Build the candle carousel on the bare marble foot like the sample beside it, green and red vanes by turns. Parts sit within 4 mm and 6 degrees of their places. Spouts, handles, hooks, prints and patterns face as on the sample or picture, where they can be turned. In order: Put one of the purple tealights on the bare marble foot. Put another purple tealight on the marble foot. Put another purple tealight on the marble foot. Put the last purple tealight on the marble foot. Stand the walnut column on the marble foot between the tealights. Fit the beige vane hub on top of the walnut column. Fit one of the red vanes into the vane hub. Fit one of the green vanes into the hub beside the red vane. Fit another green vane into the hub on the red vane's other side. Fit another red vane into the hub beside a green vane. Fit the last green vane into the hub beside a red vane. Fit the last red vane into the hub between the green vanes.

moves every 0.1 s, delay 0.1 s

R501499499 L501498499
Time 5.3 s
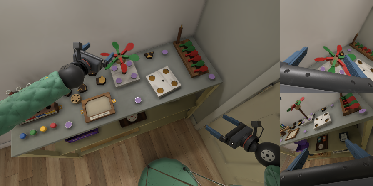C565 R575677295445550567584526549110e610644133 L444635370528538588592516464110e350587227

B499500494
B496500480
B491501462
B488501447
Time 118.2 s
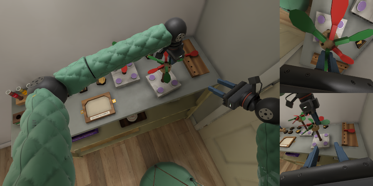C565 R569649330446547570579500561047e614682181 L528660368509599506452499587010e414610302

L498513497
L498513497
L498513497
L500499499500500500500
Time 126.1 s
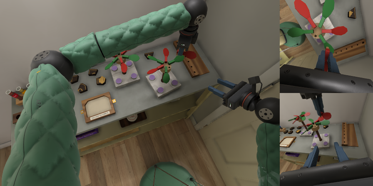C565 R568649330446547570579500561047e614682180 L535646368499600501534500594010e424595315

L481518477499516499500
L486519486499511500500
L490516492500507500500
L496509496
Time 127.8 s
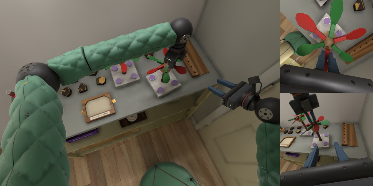C565 R568649330446547570579500561047e614682180 L527657359501600499555500584010e412599307

L501504499500500501500
L500505499
L500505499501500501500
L500506499
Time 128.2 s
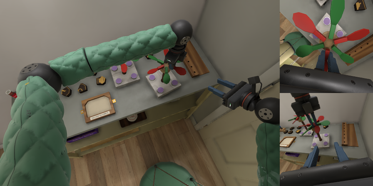C565 R568649330446547570579500561047e614682180 L528659359501600499555500584010e413600307

L500507499
L500508499500500501500
L499509499
L499510499
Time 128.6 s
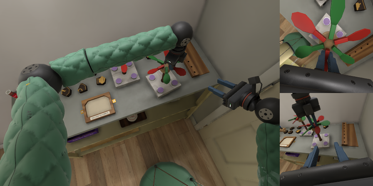C565 R568649330446547570579500561047e614682180 L528660359499600501555500584010e414600307

L499511499
L499512499
L499512498
L500499499500500500500
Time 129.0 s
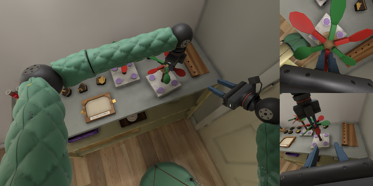C565 R569649330446547570579500561047e614682181 L528662359499600501555500584010e414601307

hold
L500499500
hold
hold
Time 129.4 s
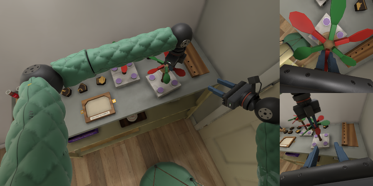C565 R568649330446547570579500561047e614682181 L528662359499600500555500584010e414601307

hold
hold
L500499499500500499500
L500496499498500496500
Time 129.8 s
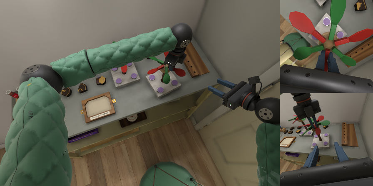C565 R568649330446547570579500561047e614682180 L528662359499600501555500584010e414601306

L501494499496500492500
hold
L500498499499499497500
L500499499
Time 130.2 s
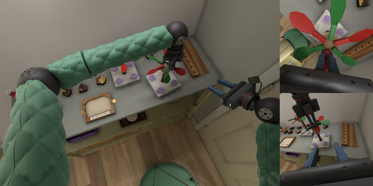C565 R568649330446547570579500561047e614682180 L528661359507600497555499584010e411602304

L500499499500499500500
hold
hold
L501498499500500500515
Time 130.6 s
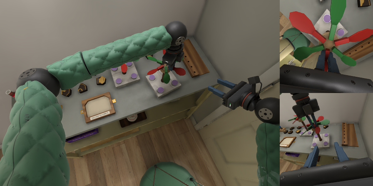C565 R568649330446547570579500561047e614682180 L527661359508600497554499584010e411602304

hold
hold
hold
hold
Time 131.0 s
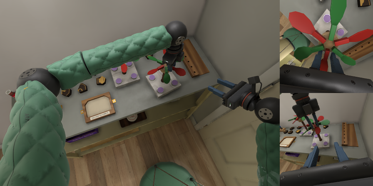C565 R568649330446547570579500561047e614682180 L527661359508600497554499584025e411602304

hold
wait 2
L500492499
L500486499
L500484498
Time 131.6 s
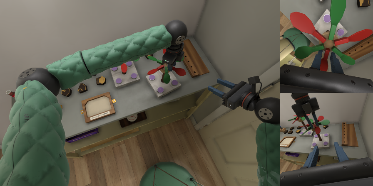C565 R568649330446547570579500561047e614682180 L527659359508600497554499584025e411602304

L499486496
L494484493
L489481488
L479477479
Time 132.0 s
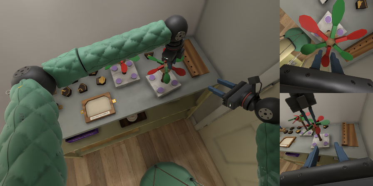C565 R568649330446547570579500561047e614682180 L526653358508600497554499584025e409599304

L471476471
L464480464
L462486460
L463491461
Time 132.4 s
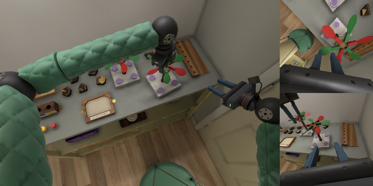C565 R568649330446547570579500561047e614682180 L513645345508600497554498584025e396595297

L468493465e468490474
L476495474
L484496482
L493498490
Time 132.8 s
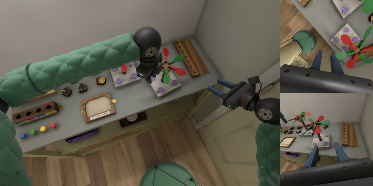C565 R568649330446547570579500561047e614682181 L501642332508600497554498584025e382591285

hold
hold
hold
hold
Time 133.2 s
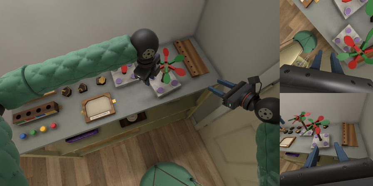C565 R568649330446547570579500561047e614682181 L499642331508600497554499584025e380591283

hold
hold
hold
hold
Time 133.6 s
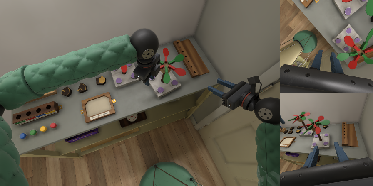C565 R568649330446547570579500561047e614682181 L499642330508600497554499584025e380591283

hold
hold
hold
hold
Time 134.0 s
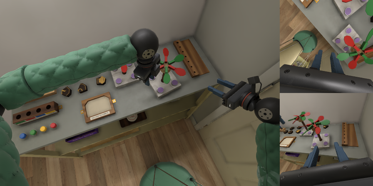C565 R568649330446547570579500561047e614682181 L499642331508600497554499584025e380591283

done
